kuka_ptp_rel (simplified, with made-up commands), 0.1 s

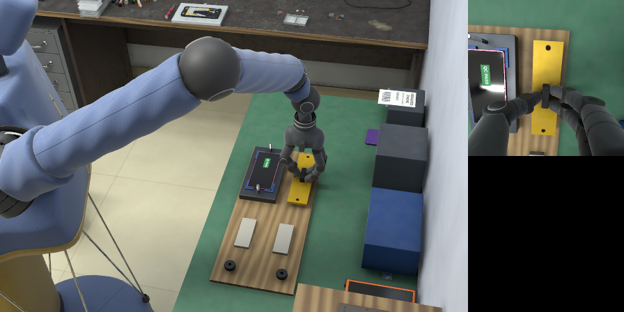R joints 124 7 -135 97 -46 29 -164, 792 20 873, 0 1 -100, 95 -31 0, 13, tips 0 -19 176, 15 16 178, -15 16 178. Torso joints 566. Camera 577 -1273 2140, 1 74 -68, 100 -6 -5

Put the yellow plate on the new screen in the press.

GRIP(0.0)
SET_thumb({thumb_x 0.0, thumb_y 1.0, thumb_z -0.3})
